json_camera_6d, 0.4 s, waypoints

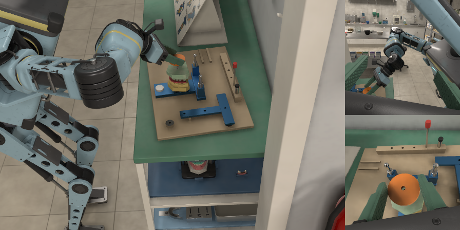R 12 -184 1379, 76 21 62, 37 63 -68, 51. L -146 -582 1369, -11 75 -65, -96 8 26, 110. Camera 990, -6 -71 -70
{"right": {"position": [0.012, -0.184, 1.379], "rotation": [0.536, -0.744, -0.398, 0.374, 0.632, -0.678], "gripper": 0.051}, "left": {"position": [-0.146, -0.582, 1.369], "rotation": [-0.252, -0.653, -0.715, -0.961, 0.083, 0.262], "gripper": 0.110}}

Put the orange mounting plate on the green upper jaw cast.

{"right": {"position": [0.014, -0.181, 1.382], "rotation": [0.535, -0.747, -0.394, 0.382, 0.630, -0.676], "gripper": 0.041}, "left": {"position": [-0.146, -0.582, 1.369], "rotation": [-0.252, -0.653, -0.714, -0.961, 0.084, 0.262], "gripper": 0.110}}
